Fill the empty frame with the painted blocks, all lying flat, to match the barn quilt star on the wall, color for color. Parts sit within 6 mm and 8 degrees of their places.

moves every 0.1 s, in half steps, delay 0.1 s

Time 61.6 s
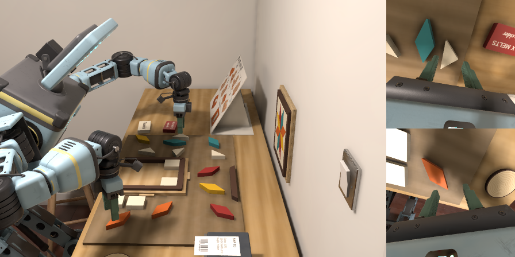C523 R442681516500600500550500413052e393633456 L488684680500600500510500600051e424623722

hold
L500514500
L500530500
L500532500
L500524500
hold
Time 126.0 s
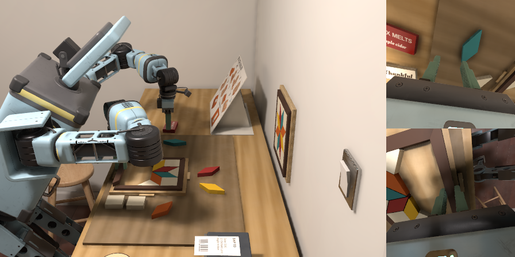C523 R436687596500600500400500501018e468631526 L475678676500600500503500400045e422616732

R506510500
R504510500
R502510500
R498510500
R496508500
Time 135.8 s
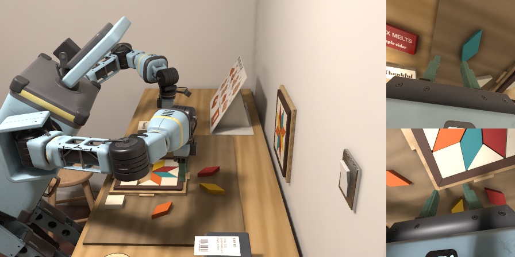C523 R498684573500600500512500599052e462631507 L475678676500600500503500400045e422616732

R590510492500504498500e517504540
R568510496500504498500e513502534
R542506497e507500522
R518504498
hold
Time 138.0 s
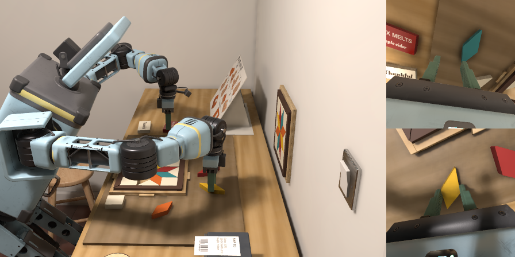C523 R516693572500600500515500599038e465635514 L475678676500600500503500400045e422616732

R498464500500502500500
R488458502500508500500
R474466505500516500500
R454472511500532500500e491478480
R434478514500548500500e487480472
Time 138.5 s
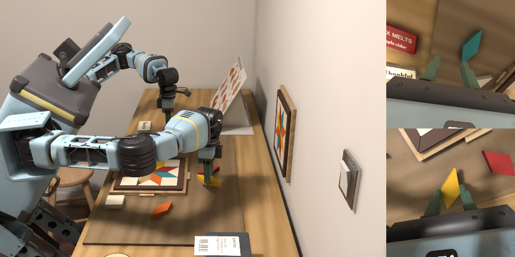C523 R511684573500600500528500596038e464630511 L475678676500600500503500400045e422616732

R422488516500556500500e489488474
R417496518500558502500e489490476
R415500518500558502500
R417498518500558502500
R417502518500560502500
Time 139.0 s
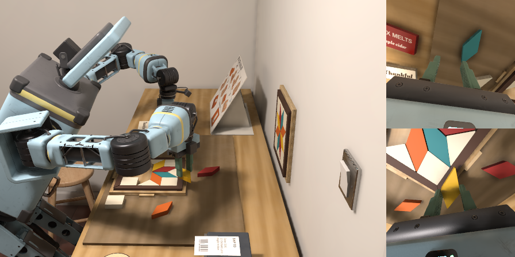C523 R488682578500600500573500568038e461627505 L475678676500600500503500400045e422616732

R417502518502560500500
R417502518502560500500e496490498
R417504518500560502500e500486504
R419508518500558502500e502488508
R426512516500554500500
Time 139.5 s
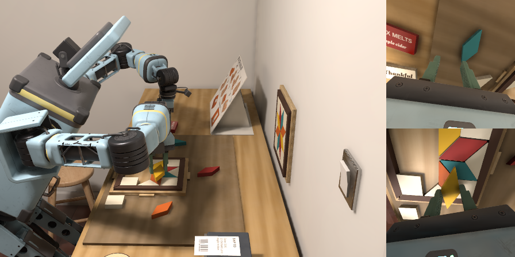C523 R466683582500600500598500519038e461625505 L475678676500600500503500400045e422616732

R446512511500540500500
R466506507500524502500
R484504504500512502500
hold
hold
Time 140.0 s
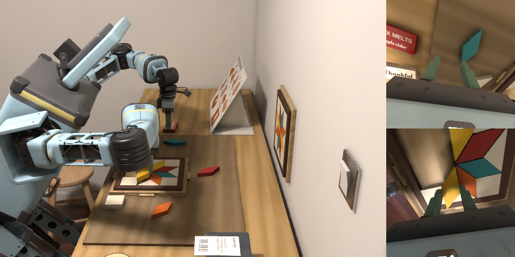C523 R457685584500600500600500498038e461625507 L475678676500600500503500400045e422616732

hold
R502504500
R502508500
R500510500
R500512500
R500512500
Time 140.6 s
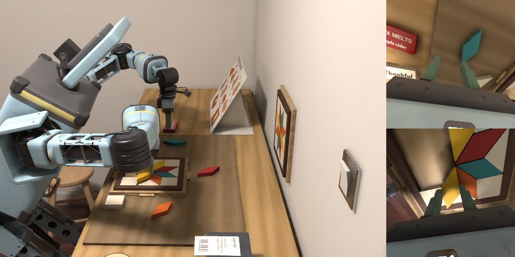C523 R458687584500600500600500498038e462626507 L475678676500600500503500400045e422616732

R500512498
R500510498
R500510496
R500510496
hold
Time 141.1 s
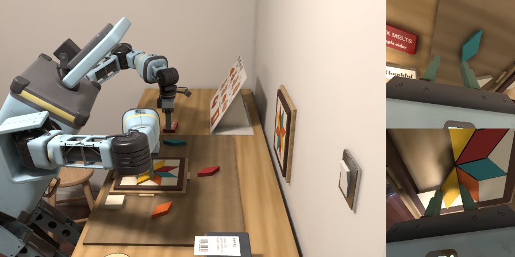C523 R458690583500600500600500498038e462628507 L475678676500600500503500400045e422616732

hold
R500500500500500500510
R500500500500500500508
hold
hold
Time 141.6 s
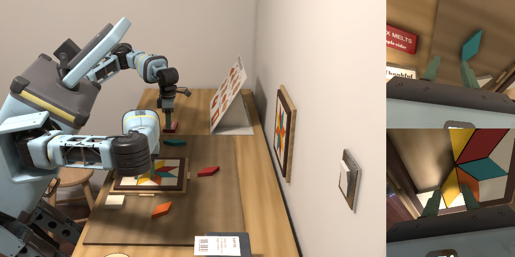C523 R458690583500600500600500498046e462628507 L475678676500600500503500400045e422616732

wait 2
R498478488 L494508488500504500506
R499458470 L485514474500508500500
R498456442e466476441 L471514449500514500500
R496466418e448484415 L460510429500520500500
R497480402500498500500e436500408 L452506417500524500500
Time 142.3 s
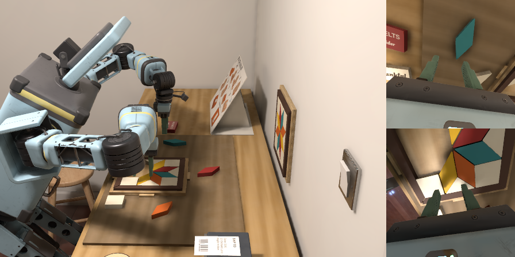C523 R457681572500600500600500498046e454624495 L469681666500600500493500400051e426615729

R495494400e428512406 L450504417500524500500
R497496402 L454504419498524500500
R497500402 L456510425498522500500
R497502400 L468510443500516500500
R495500402500500500500 L479506465500510502500
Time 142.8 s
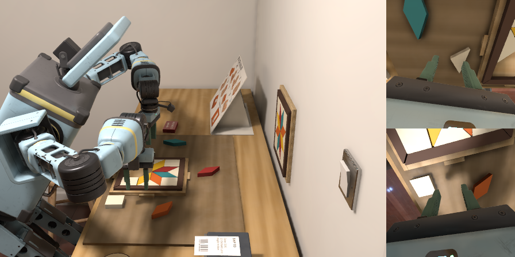C523 R456680545500600500600500499046e432629471 L457683646500600500473501404051e436613719

R495500406 L490504484
R496500410 L496502496498502500500
R498500434 L500500500
R499500458
R500500482
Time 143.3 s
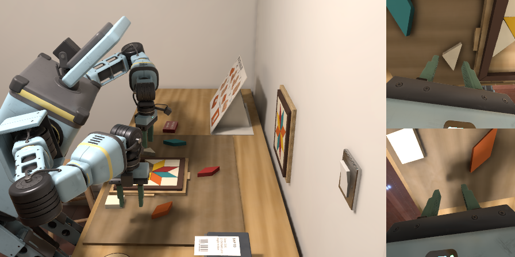C523 R455680525500600500600500499046e412634461 L456684644500600500471500404051e437613718

hold
hold
L500516502e502500496
L502532502502500500500
L502532502
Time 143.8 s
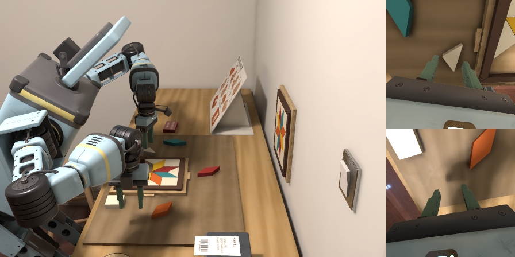C523 R455680524500600500600500499046e411634461 L456687644500600500471500404051e438613717

L500524500
L498512500
L498504500
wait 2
L500500500500500500480
hold
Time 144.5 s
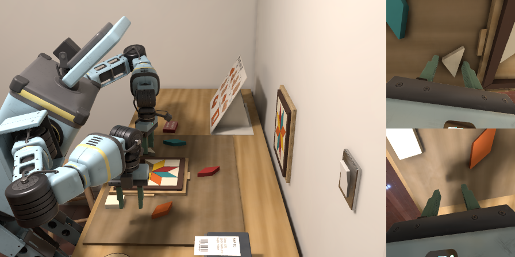C523 R455680524500600500600500499046e411634461 L456690644500600500471500404051e439615717

hold
hold
hold
hold
L500500500500500500490
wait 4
L500482500
L500464498
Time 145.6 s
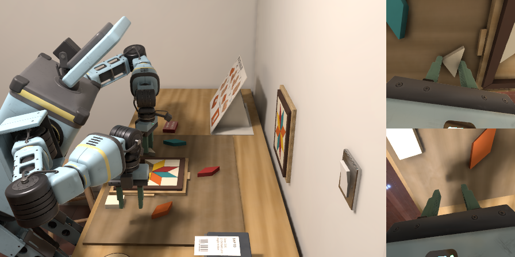C523 R455680524500600500600500499046e411634461 L456689644500600500471500404037e438615717

L498460490500508500500
L497466476500518500500
L491474454500536500500
L486480434500552500500e533486445
L482490421498560500500e538488433
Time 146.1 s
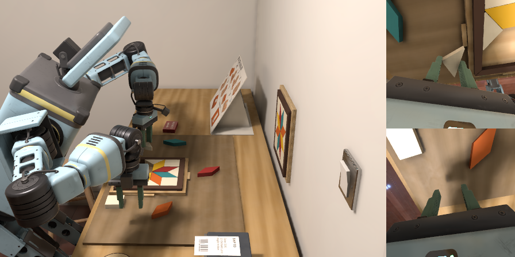C523 R455680524500600500600500499046e412634461 L454681635500600501447501415037e442610709

L482496417498560500500e538492429
R500500500 L482498417498562500500
L482500419498562500500
L482502419500562500500
L484504420500562500500
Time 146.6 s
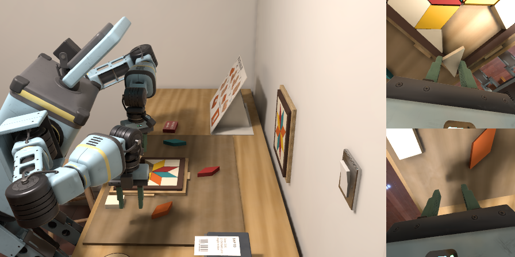C523 R455680524500600500600500499046e412634461 L449680613500600501409500458037e452610688

L484506420498560500500
L484510426498556500500e516510424
L487510446498542500500
L493508468500526500500
L496504486500512500500
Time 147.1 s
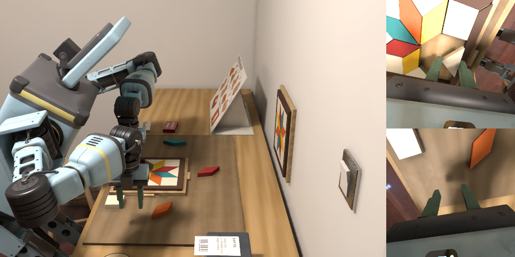C523 R455680524500600500600500499046e412634461 L445682596500600500400500501037e456613671

hold
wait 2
L500502500
L500508500
L500512502
L500512502
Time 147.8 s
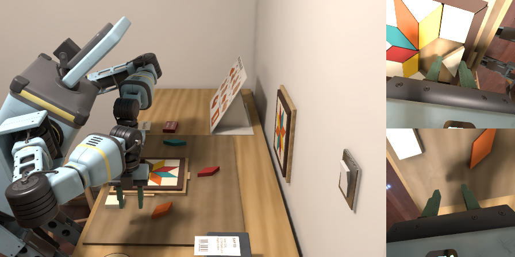C523 R455680524500600500600500499046e411634461 L445684595500600500400500503037e456614671

L500510500
L500510500
L498512500
L496512500
L496510500
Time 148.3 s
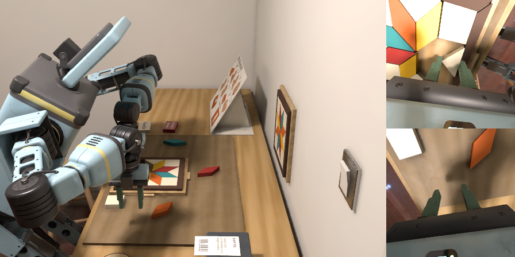C523 R455680524500600500600500499046e411634461 L445687595500600500400500502037e457616670

L496508500
hold
hold
hold
L500500500500500500510
L500500500500500500508
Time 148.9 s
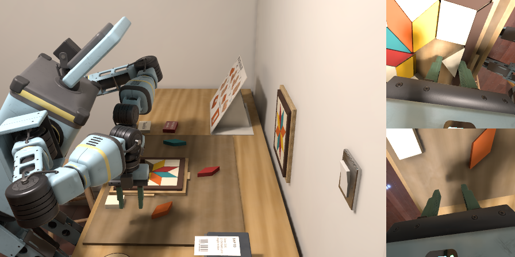C523 R455680524500600500600500499046e412634461 L444688595500600500400500503037e457616670

hold
hold
hold
hold
L514484500500502500507
L530470503500506500500
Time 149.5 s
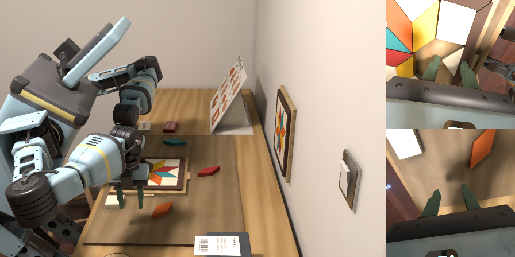C523 R455680524500600500600500499046e411634461 L445687595500600500400500503051e457616670

L558468506500514500500
L584476506500520500500
L596488507500522500500
L600496509500524500500
L600500509500524500500e504516498
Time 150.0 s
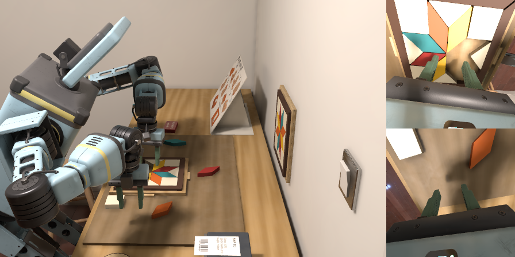C523 R455680524500600500600500499046e412634461 L467681597500600500402500521052e457618673

L602500509500524500500e504514488
L600500509500524498500e504516484
L600502507500524498500e505518476
L600502507500524498500
L600504507500524498500
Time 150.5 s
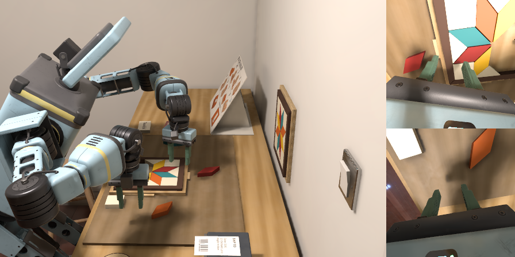C523 R455680524500600500600500499046e412634461 L494681599499600500409499542052e458623668

L596508509500522498500
L590510506500520498500
L568510504500516498500
L542508501500510498500
L520506501500506498500
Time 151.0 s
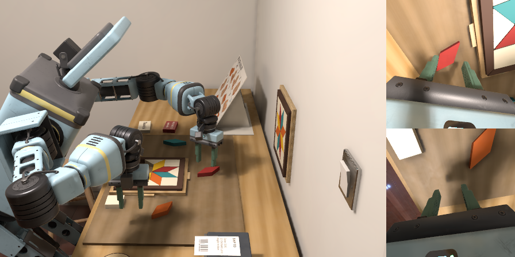C523 R455680524500600500600500499046e412634461 L514683601500600500417500556052e458629654

L506502500
hold
hold
L500516498
L500530498
L498532500
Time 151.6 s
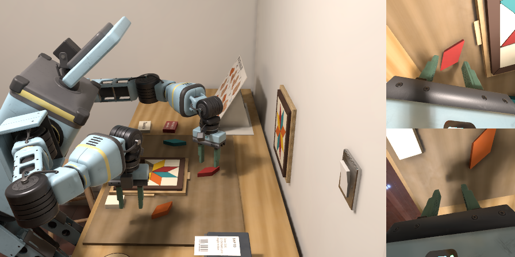C523 R455680524500600500600500499046e411634461 L515686601500600500418500557052e458631653

L498524500
L500514500
hold
hold
hold
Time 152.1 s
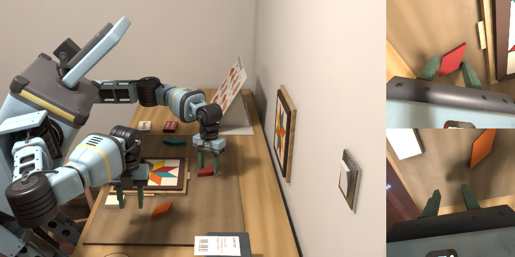C523 R455680524500600500600500499046e411634461 L515690601500600500418500557052e459633654

L500498500500500500479
hold
L500500500
hold
hold
hold
L500500500500500500490
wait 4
L500482500
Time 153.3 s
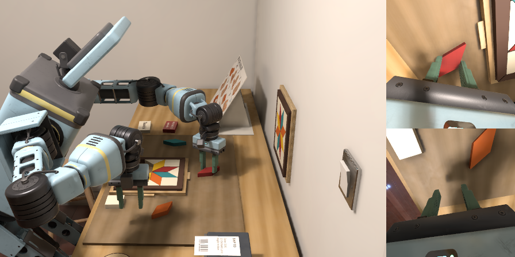C523 R455680524500600500600500499046e411634461 L515690601500600500418500557038e459633654

L498464500
L486460498500502500500
L468468495
L440476490500506502500
L414482486498508502500
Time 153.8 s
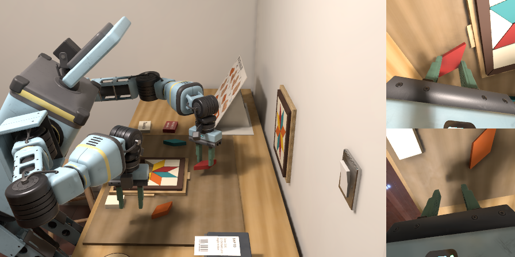C523 R455680524500600500600500499046e411634461 L508682600500600500419500559038e459627659

L398488483498510500500e499472550
L394494481500510502500
L392498481500510502500
L394500481500510502500
L394500481500510502500
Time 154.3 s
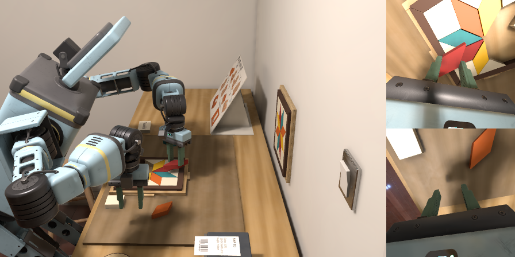C523 R455680524500600500600500499046e411634461 L480680595501600500425500566038e458621669

L394502481500510502500
L396508481500510500500e498490494
L404512483500510500500e498490490
L428512486500508502500e498492486
L456508493e500500492
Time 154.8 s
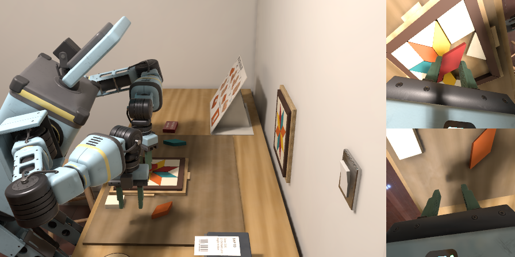C523 R455681524500600500600500499046e411634461 L454682591501600500431500572038e457619668

L480504495e500500494
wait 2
L500500500
hold
L500504500
L500510500
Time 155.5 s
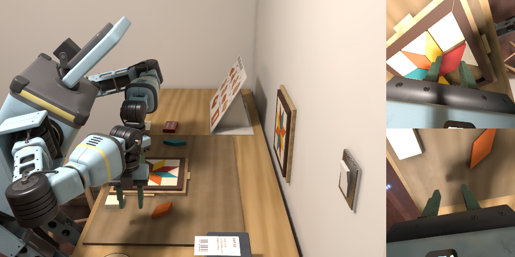C523 R455680524500600500600500499046e411634461 L452683590500600500431500573038e457619667

L500512500500498500500
L500512500
L500512500
L498510500
L496510498
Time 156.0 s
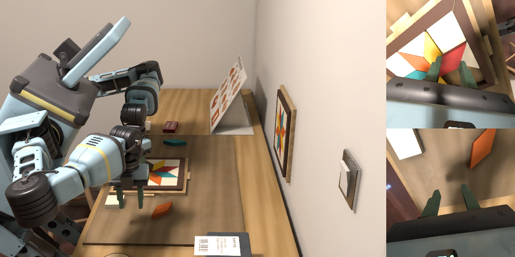C523 R455680524500600500600500499046e411634461 L452686590500600500431500572038e458621667

L496510498
L498508498
hold
hold
hold
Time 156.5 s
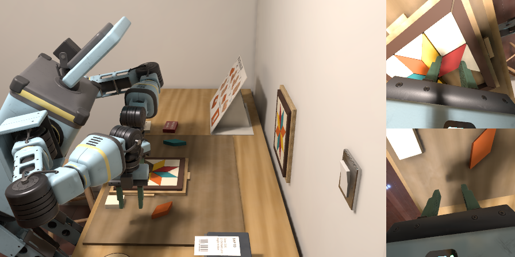C523 R455680524500600500600500499046e412634461 L451688590500600500431500572038e458622666

L500500500500500500510
L500500500500500500508
hold
hold
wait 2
L502474500
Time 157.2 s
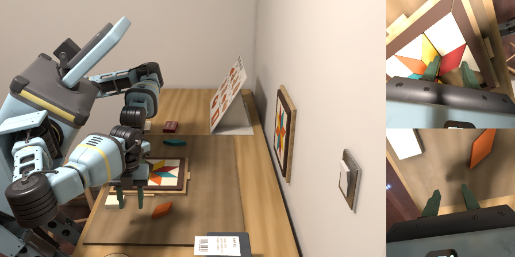C523 R455680524500600500600500499046e411634461 L451688590500600500431500572046e458622666

L502452500
L500454498
L498470500
L500484500
hold
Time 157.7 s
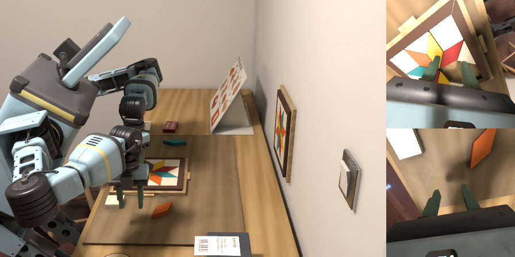C523 R455680524500600500600500499046e411634461 L451679590500600500431500572046e457617667

hold
hold
B496499495
B487497481
B477495466
B472494461
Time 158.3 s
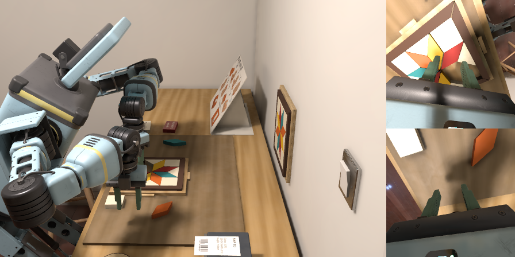C523 R450681520500600500600500496046e399634457 L448679586499600500433500575046e455617660

B477495469
B490498486
hold
hold
hold
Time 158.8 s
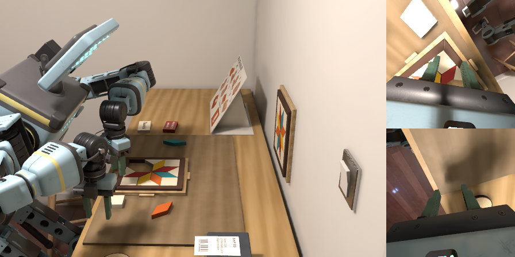C523 R436681512500600500599500488046e385634454 L439679577500600500439500579046e453617653

hold
hold
hold
hold
hold
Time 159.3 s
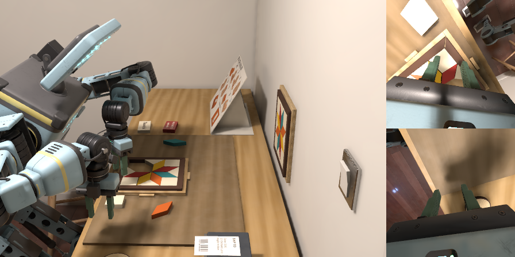C523 R436680512500600500599500488046e386634454 L439679577500600500439500579046e453617653

R500500502500500500522 L500500502500500500506
R501506514 L507498513500502500500
R503512532500498500500 L516498529500504500500
R505514562500494500500 L529498556500508500500
R507510588500492500500 L541498579500510500500
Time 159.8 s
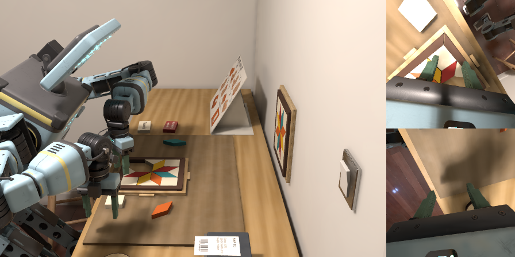C523 R436682517500600500599500490068e393634455 L441678582500600500441500580052e453618661

R506506602500492500500 L548500592500512500500
R505506606500490500500e611482555 L550500596500512500500
R504508602500490500500e607482564 L550500596500512500500
R504510596500492500500e594486567 L550500594500512500500
R502510570 L548502594502512500500
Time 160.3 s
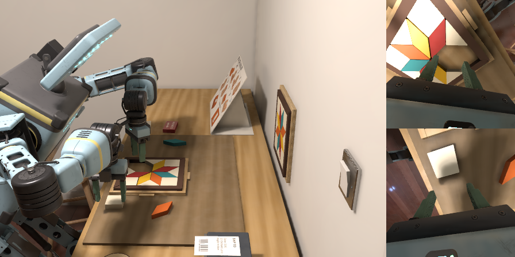C523 R437684544500600499600500498068e421630471 L455678607500600500450500587052e450621687

R502506544502496500500 L550500596502512500500e468508581
R499504518 L550500594500512500500e464506577
L550500594500512500500
R500500500 L550500596500512500500
L550500596502512500500
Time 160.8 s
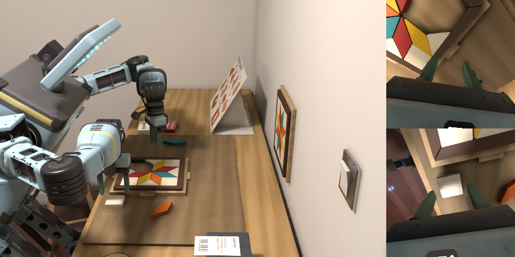C523 R437686552500600500600500501068e426629475 L468678633500600500460500592052e440624708

L550500596502512500500
L550500594500514500500
L549500590500512500500e469506537
L545500587500512500500e474502528
L533500566e482502520
